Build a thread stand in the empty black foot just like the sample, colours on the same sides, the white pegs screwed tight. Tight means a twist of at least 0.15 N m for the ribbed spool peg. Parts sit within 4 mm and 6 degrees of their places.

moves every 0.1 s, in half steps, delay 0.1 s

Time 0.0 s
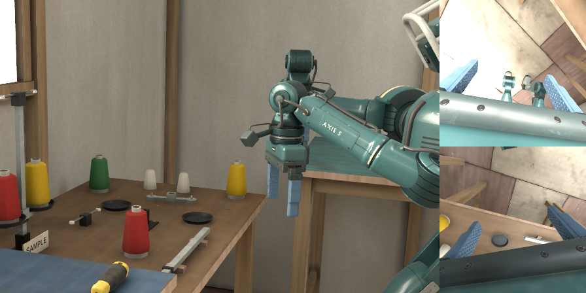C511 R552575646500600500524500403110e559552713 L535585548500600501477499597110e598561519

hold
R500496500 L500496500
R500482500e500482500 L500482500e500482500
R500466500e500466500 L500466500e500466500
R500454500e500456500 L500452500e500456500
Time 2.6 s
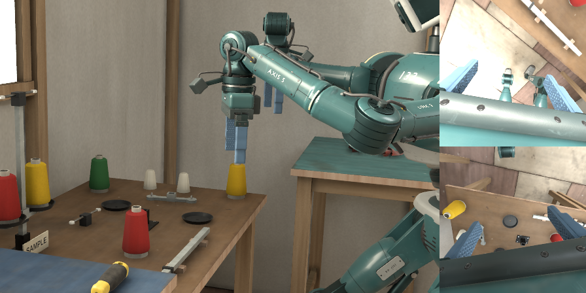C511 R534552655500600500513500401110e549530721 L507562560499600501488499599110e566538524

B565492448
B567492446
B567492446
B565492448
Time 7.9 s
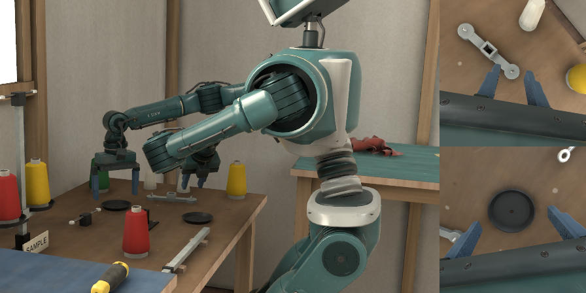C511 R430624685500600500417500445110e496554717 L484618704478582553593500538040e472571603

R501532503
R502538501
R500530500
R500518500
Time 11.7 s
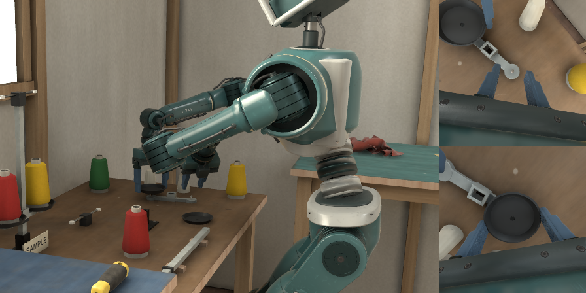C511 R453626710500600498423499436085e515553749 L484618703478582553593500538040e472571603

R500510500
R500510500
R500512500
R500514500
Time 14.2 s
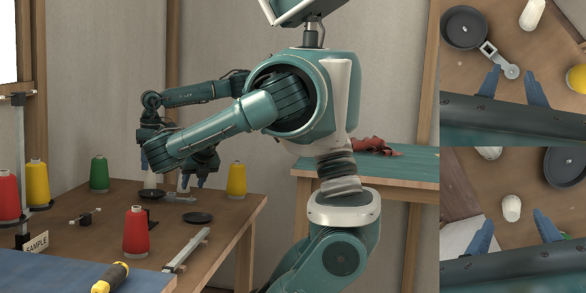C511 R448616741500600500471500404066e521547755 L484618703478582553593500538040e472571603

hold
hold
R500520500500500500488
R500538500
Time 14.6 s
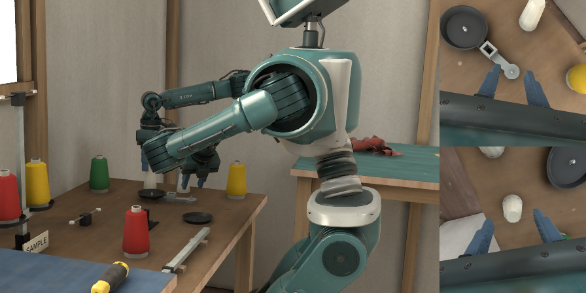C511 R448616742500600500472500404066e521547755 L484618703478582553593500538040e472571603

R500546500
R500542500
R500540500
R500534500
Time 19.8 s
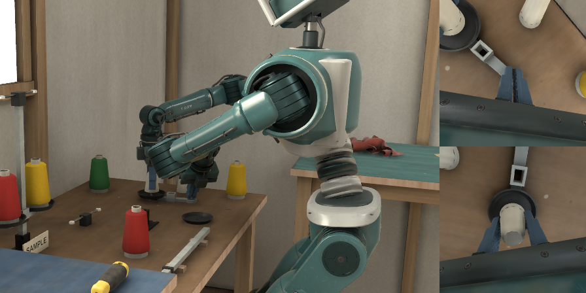C511 R453623710500600500523500403039e514550749 L484627707479582553593500537004e475575605

R500510500
R500510500
R500508500
hold
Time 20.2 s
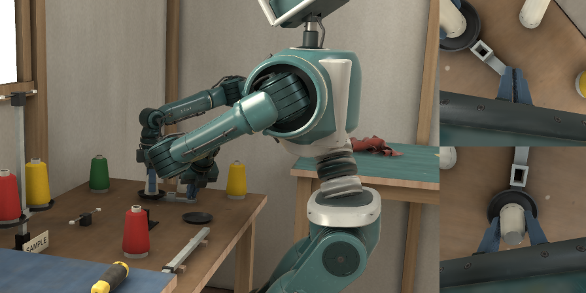C511 R453625710500600500523500403039e514551748 L484627707479582553593500537004e475575605

R500502500
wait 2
R500502500500550500500
R500502500500598500500
R500502500500616500500
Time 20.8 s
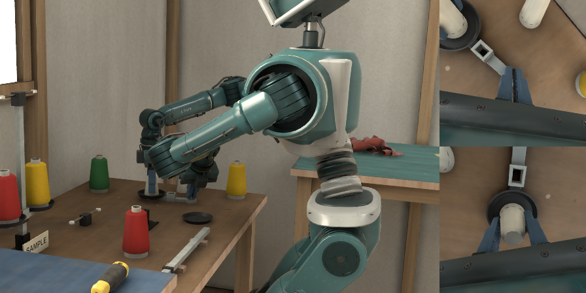C511 R453626710500600500509500400039e514552748 L484627707479582553593500537004e475575605

R500502500499620497500
R501502498499620497500
R501502498501618498500
R499502497501620498500
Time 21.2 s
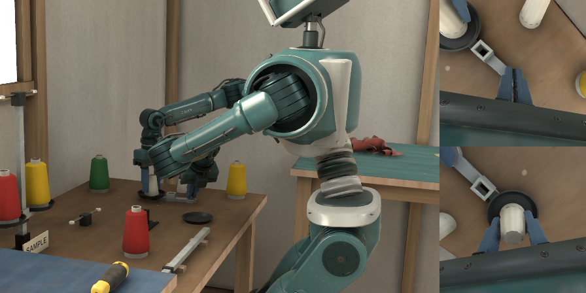C511 R453626710500600500430500429039e515554748 L484627707479582553593500537004e475575605

R498502499499620497500
R498502499498620499500
R498502499499620497500
R498502499499620497500
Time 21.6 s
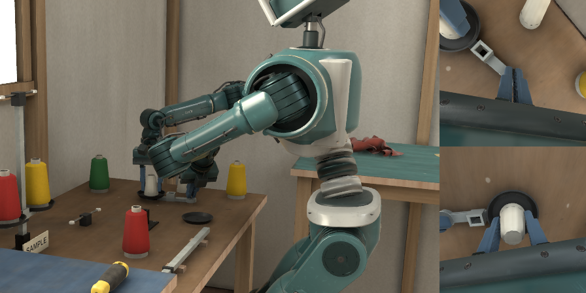C511 R453626710500600500400499509039e516556748 L483627707479582553593500537004e475575605

R498502499499620497500
R498502499498620499500
R497502501498620499500
R497502501498620499500
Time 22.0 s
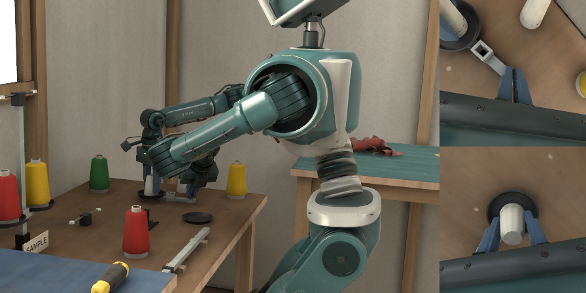C511 R453626710500600501445499583039e517558748 L483627707479582553593500537004e475575605

R496502500499620497500
R496502503499620497500
R496502503500620500500
R496502503500620500500e503508499
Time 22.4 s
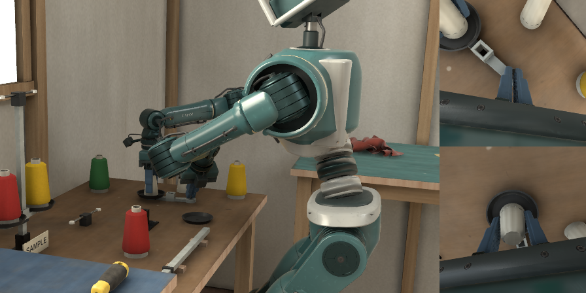C511 R453626709501600500530500595039e517561747 L483627707478582553593501537004e475575605

R496502503500620500500
R496502503503618499500
R497502501503620499500
R497502501500620500500
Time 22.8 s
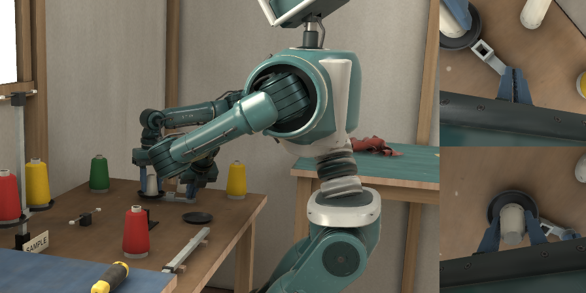C511 R453626710501600500593499537039e518563747 L483627707478582553593501537004e475575605

R497502501500612500500
R499502502500576500500
R499502502500536500510
hold
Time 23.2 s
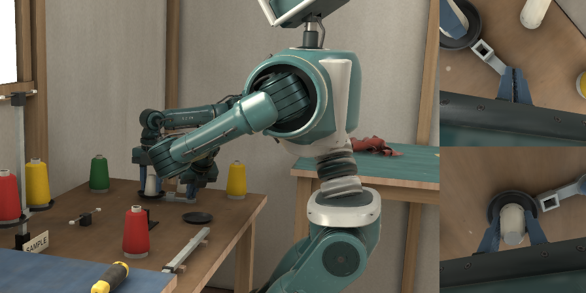C511 R453626710501600500593499464039e519566746 L483627707479582553593500537004e475575605

R498500499499504502500
hold
R500500500502492501500
R500500500502450501500
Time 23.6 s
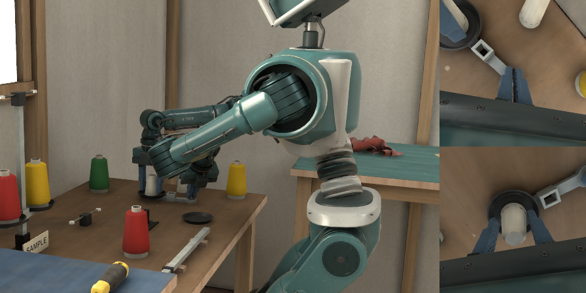C511 R453626710500600500591500458049e519567746 L484627707479582553593500537004e475575605

R500500500499404502500
R500500500499384502500
R500500500501382503500
R500500500502380501500
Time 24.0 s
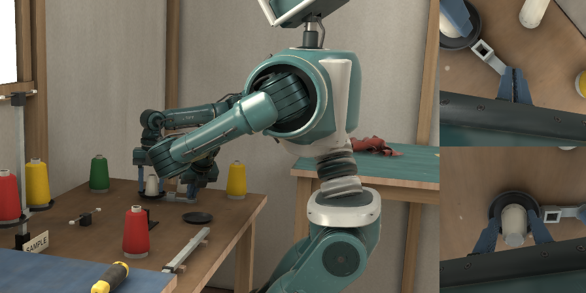C511 R453626710500600500599500515049e518565746 L484627707479582553593500537004e475575605

R501500498500380500500
R500500500499380502500
R500500500499380502500
R500500500501380503500
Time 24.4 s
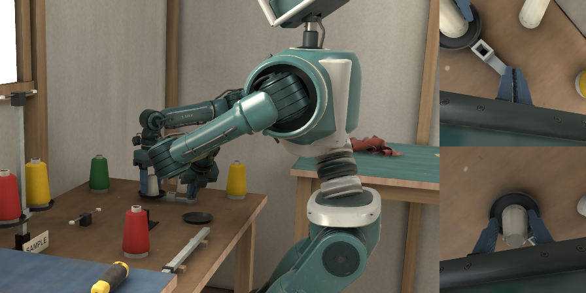C511 R453626710500600500550500587049e517562747 L484627707479582553593500537004e475575605

R500500500501380503500
R500500500499378502500
R500498500499380502500
R500500500499382502500
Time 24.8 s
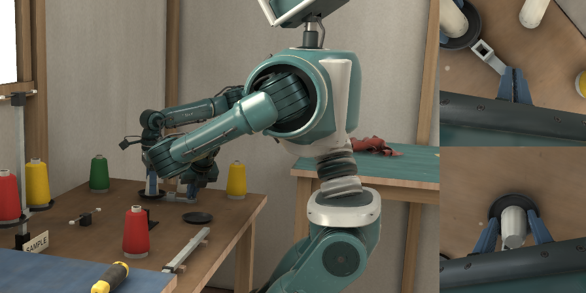C511 R453626710500600500463500593049e517559748 L484627707479582553593500537004e475575605

R501500498499380502500
R500500500501380503500
R500500500501380503500
R500502500500380500500
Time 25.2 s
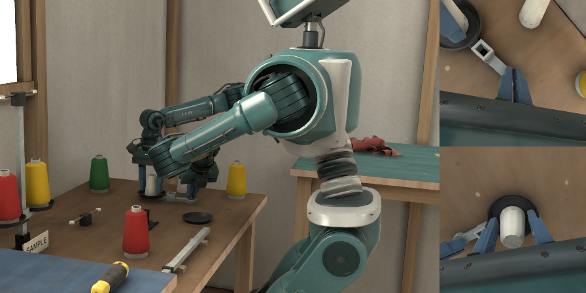C511 R453626710500600500405500530049e516557748 L484627707479582553593500537004e475575605

R500500500500380500500e494484499
R500500500499378502500
R500500500499380502500
R500500500501380503500
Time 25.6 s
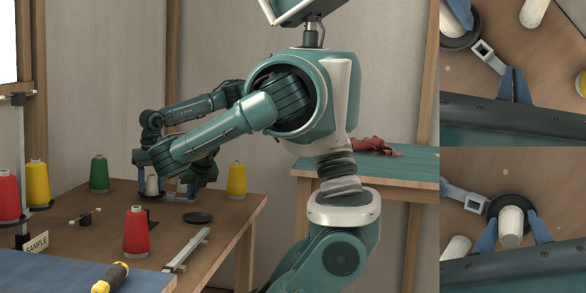C511 R453626710500600500417500444049e515554748 L484627707479582553593500537004e475575605

R500498500501380503500
R500500500499380502500
R500500500499388502500
R500500500500430500500
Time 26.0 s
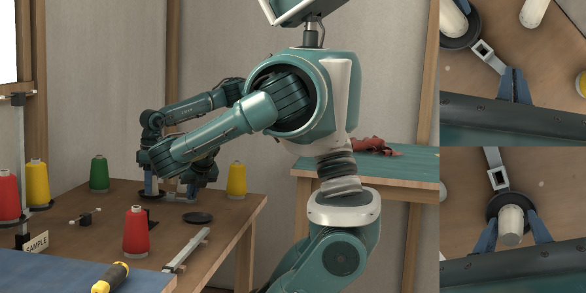C511 R453626710500600500492500400049e515552748 L484627707479582553593500537004e475575605

R500500500500474500500
R500500500500496500500
hold
R500500500500500500460
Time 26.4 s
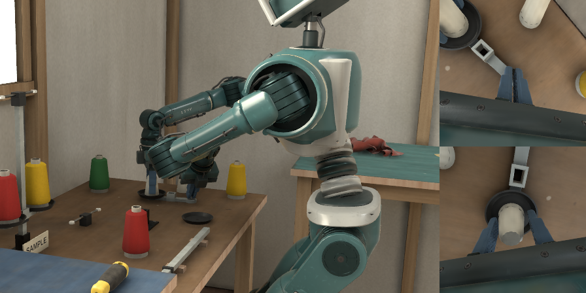C511 R453626710500600500523500403049e515552748 L484627707479582553593500537004e475575605

R500500500500500500460
R501500503500508500460
R501500503501550498490
R502500501501594498490
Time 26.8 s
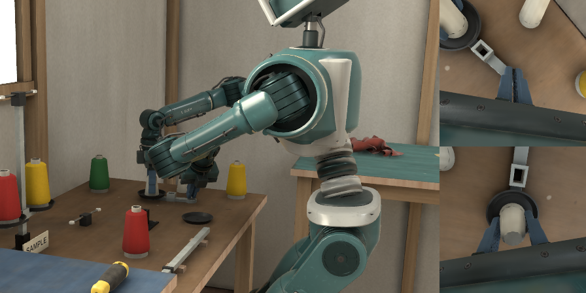C511 R453626710500600500517500401039e515552748 L484627707479582553593500537004e475575605

R500500500501616498490
R500500500501620498500
R501500498499620497500
R501502498499618497500
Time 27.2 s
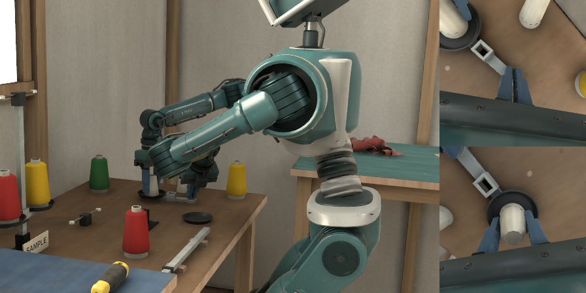C511 R453626710500600500437500422039e515553748 L484627707479582553593500537004e475575605

R500502500499618497500
R500502500499620497500
R498502499499618497500
R498502499499618497500
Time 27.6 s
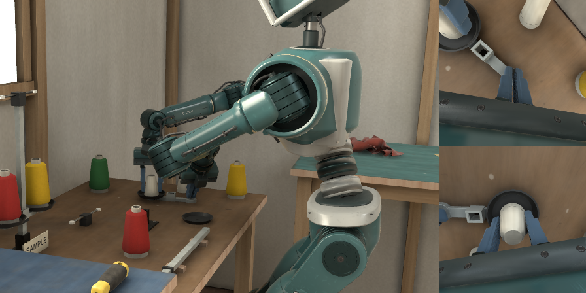C511 R453626710500600500400500499039e516556748 L483627707479582553593500537004e475575605

R498502499499620497500e497504496
R498502499499620497500
R497502501499620497500
R497502501499620497500
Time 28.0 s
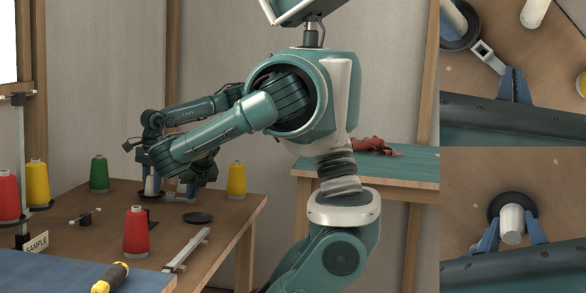C511 R453626710500600500436500577039e517557748 L483627707479582553593500537004e475575605

R496502500499618497500
R496502500501620498500
R496502500501618498500
R496502503500620500500
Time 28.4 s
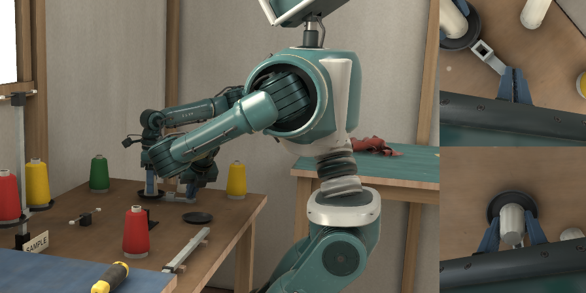C511 R453626710501600500519500598039e517560747 L483627707478582553593501537004e475575605

R496502503500620500500
R496502503500620500500
R496502503501620498500
R496502503501620498500
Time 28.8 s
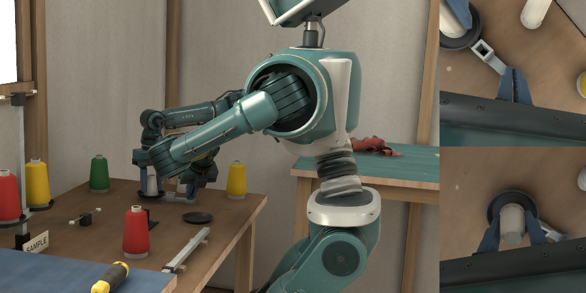C511 R453626710500600500588500547039e518563747 L483627707478582553593501537004e475575605

R498502504501618498500
R499502502500612500500
R499502502500576500500
R498502499500536500510
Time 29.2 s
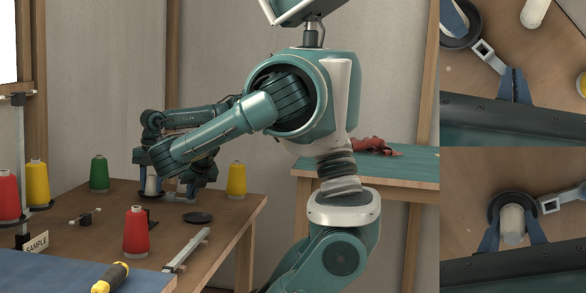C511 R453626710500600500594500467039e519566746 L483627707479582553593500537004e475575605

R498502499500512500509
hold
R500500500500500500500
R500498500500492500500
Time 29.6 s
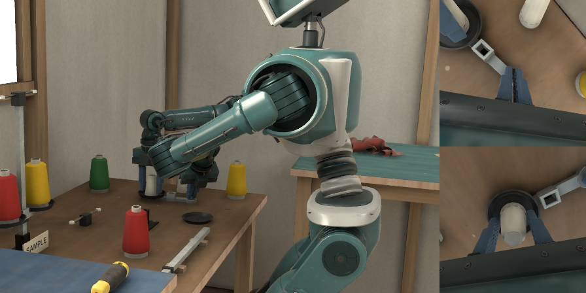C511 R453626710500600500591500458048e519567745 L484627707479582553593500537004e475575605

R500500500500450500500
R499500502501404503500
R500500500501384503500
R501500498499382502500
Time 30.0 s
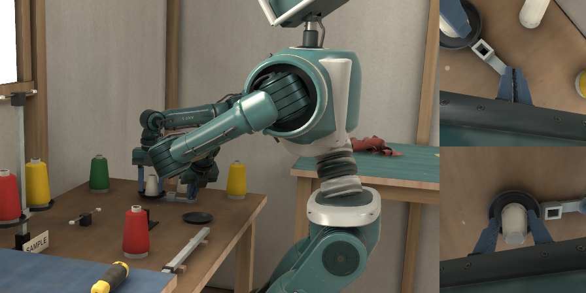C511 R453626710500600500600500504048e519565746 L484627707479582553593500537004e475575605

R500500500500380500500
R499500502501380503500
R500500500501380503500
R502500501499380502500
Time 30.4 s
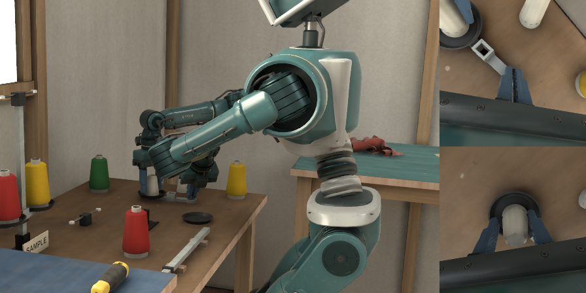C511 R453626710500600500559500581048e518562747 L484627707479582553593500537004e475575605

R500500500499380502500
R500500500499380502500
R500500500502380501500
R500500500501380503500
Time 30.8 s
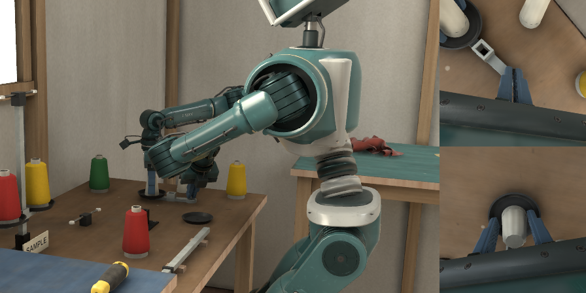C511 R453626710500600500474500597048e517560748 L484627707479582553593500537004e475575605

R500500500499380502500
R502500501499380502500
R500500500499380502500
R500500500499380502500
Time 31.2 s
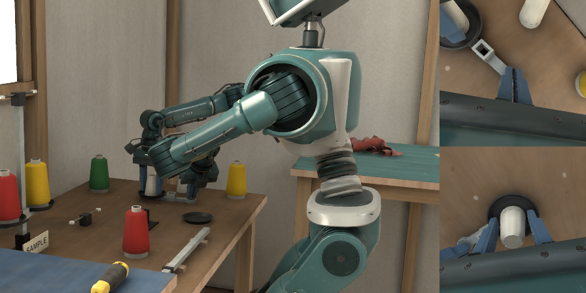C511 R453626710500600500408500540048e516557748 L484627707479582553593500537004e475575605

R500500500501380503500
R500500500501378503500
R500500500500380500500
R500500500500380500500
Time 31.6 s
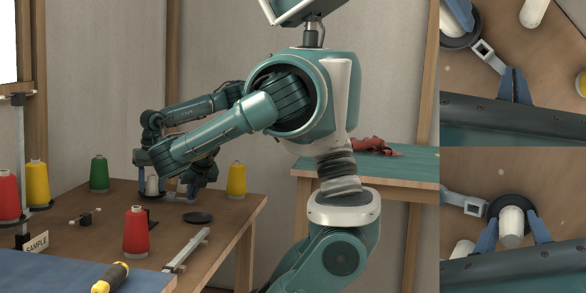C511 R453626710500600500411500454048e516555748 L484627707479582553593500537004e475575605

R500500500499380502500e495482502
R500500500499380502500
R500500500501380503500
R500500500501388503500
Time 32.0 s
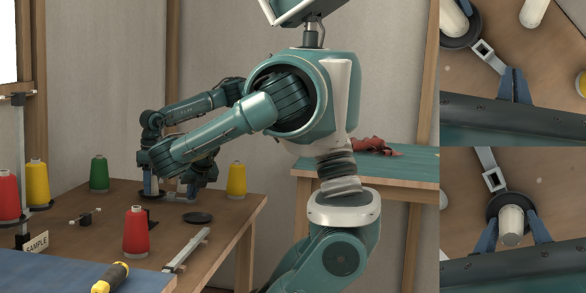C511 R453626710500600500481500402048e515552748 L484627707479582553593500537004e475575605

R500500500500430500500
R500500500500476500500
R500500500500496500500
hold
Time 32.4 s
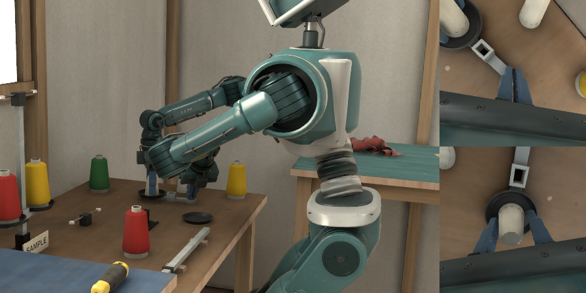C511 R453626710500600500523500403048e514551748 L484627707479582553593500537004e475575605

hold
R502500501500500500460
R502500501500508500460
R501500503500550500460
R500500500501594498490
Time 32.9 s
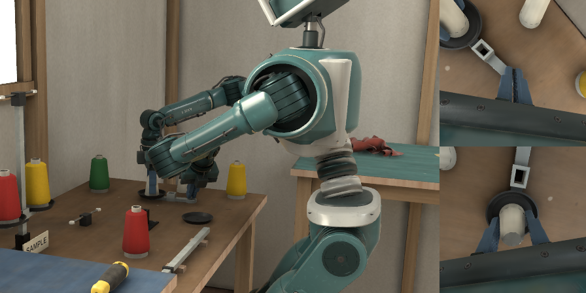C511 R453626710500600500521500402040e515551749 L484627707479582553593500537004e475575605

R500500500499614497490
R501500498499618497490
R500500500499618497500
R499500497501618498500
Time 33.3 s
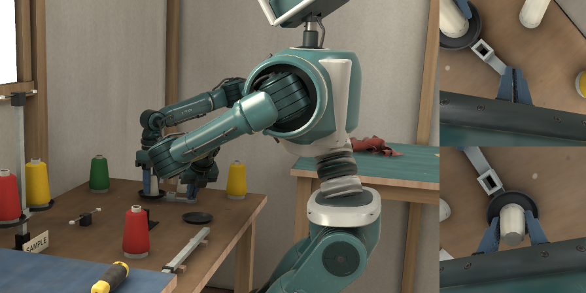C511 R453626711500600500447500415040e515553749 L484627707479582553593500537004e475575605

R499500497501618498500
R498500499498620499500
R500500500498620499500
R500500500501620498500
